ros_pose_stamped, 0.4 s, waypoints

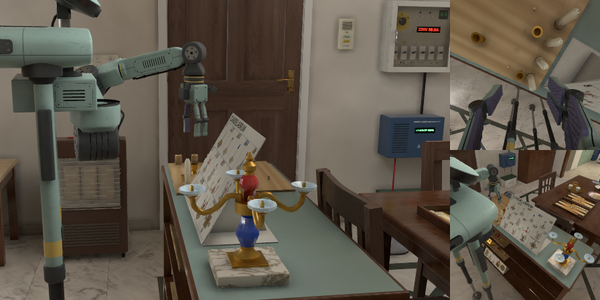R 548 216 198, 0 0 -100, 33 -94 0, 70. Base. Camera 135 -1543 515, 28 94 -21, 96 -28 2
pose: {position: {x: 0.5481, y: 0.2157, z: 0.1981}, orientation: {x: -0.986, y: -0.168, z: 0.001, w: 0.001}}
gripper: {position: 0.0704}
base: {forward: 0.0000, left: 0.0000, turn_left: 0.000}

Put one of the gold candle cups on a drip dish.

pose: {position: {x: 0.5828, y: 0.3548, z: 0.1227}, orientation: {x: -0.986, y: -0.168, z: -0.002, w: 0.002}}
base: {forward: 0.0000, left: 0.0002, turn_left: 0.000}
